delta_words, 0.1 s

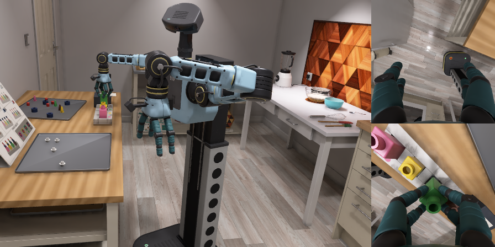R -453 512 1858, 0 100 0, -83 0 56, 17, tips 19 -16 130, 19 17 131, -19 18 130, -19 -17 130. L -62 358 842, 0 100 0, -52 0 85, 112, tips 19 66 131, 19 -66 131, -19 -66 131, -19 66 131. Base. Camera 1482, 2 33 94, 100 -7 0

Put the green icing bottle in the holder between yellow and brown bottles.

R down 4 tipaway 0 close 15t499513495i501477489m501479491r501520491 L right 0
